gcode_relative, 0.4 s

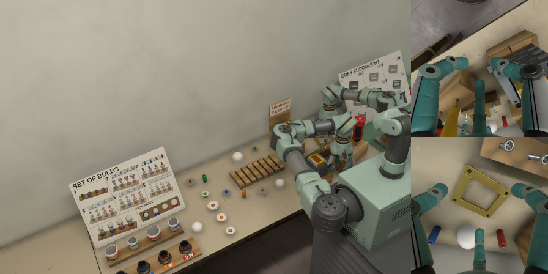R 637 -308 55, 0 0 -100, 24 97 0, 101, tips 0 -58 147, 50 29 147, -50 29 147. L 374 -147 114, 0 0 -100, 1 100 0, 38, tips 0 27 147, 23 -13 147, -24 -13 147. Base. Camera -520 794 1344, 72 -28 -63, -44 -89 -12

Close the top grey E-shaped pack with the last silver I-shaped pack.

T1 G91 G1 X0.0 Y0.0 Z0.0 A0.0 B0.0 C0.0 S100.7
T2 G91 G1 X13.3 Y0.4 Z-0.5 A0.0 B0.0 C0.0 S38.2
